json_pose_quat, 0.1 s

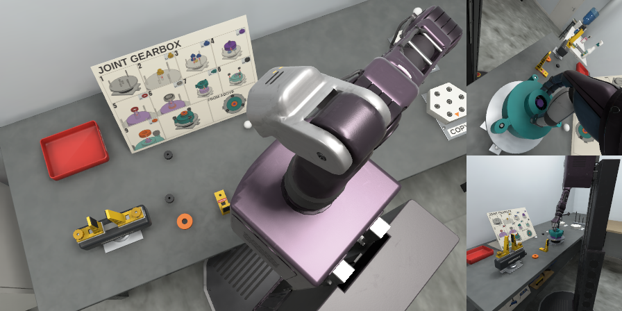R 157 -203 118, -1 1 -100, 41 91 0, 45, tips 12 8 104, 20 66 105, 4 65 105, -9 36 47, -18 35 43. Base. Camera 25 157 1207, 22 -23 -95, -73 -69 0
{"arm": {"position": [0.157, -0.203, 0.118], "rotation": [0.007, -0.210, -0.978, -0.001], "gripper": 0.045, "thumb": [0.012, 0.008, 0.104], "index": [0.020, 0.066, 0.105], "middle": [0.004, 0.065, 0.105], "ring": [-0.009, 0.036, 0.047], "little": [-0.018, 0.035, 0.043]}, "base": [0.000, 0.000, 0.000]}

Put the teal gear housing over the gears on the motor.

{"arm": {"position": [0.158, -0.200, 0.118], "rotation": [0.007, -0.211, -0.977, -0.001], "gripper": 0.030, "thumb": [0.015, 0.031, 0.101], "index": [0.019, 0.053, 0.103], "middle": [0.005, 0.054, 0.102]}}
